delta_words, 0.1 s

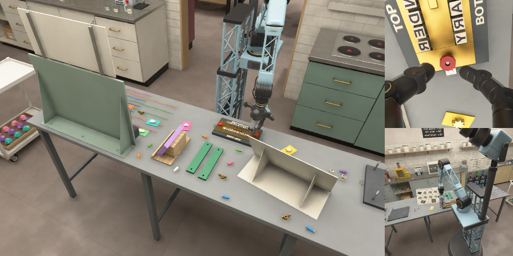R 363 1114 1239, 2 100 2, 67 -3 74, 35, tips 0 -33 176, 30 125 157, 0 26 178, -30 125 157. Base. Camera 1192, -1 66 75, 100 1 0

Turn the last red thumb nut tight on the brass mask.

R down 14 tipaway 0 close 3t500504499i500499501m500501500r500500500 B500500500
